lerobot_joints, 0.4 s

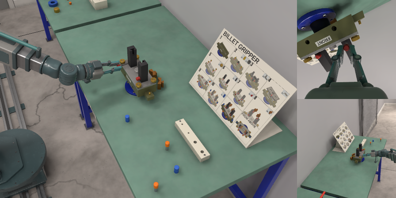R joints 42 72 29 29 88 -45 102, 637 -314 117, 97 8 -24, 2 92 38, 15. Torso joints 678. Base. Camera 273 -1321 1027, 32 61 -73, 89 -46 0
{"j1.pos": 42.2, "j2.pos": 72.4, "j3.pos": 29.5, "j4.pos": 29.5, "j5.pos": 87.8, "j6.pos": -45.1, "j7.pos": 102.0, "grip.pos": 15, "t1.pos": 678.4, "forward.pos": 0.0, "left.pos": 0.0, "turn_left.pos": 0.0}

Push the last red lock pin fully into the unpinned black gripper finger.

{"j1.pos": 41.7, "j2.pos": 72.9, "j3.pos": 32.5, "j4.pos": 32.5, "j5.pos": 86.8, "j6.pos": -44.7, "j7.pos": 103.4, "grip.pos": 8, "t1.pos": 678.4, "forward.pos": 0.0, "left.pos": 0.1, "turn_left.pos": 0.0}
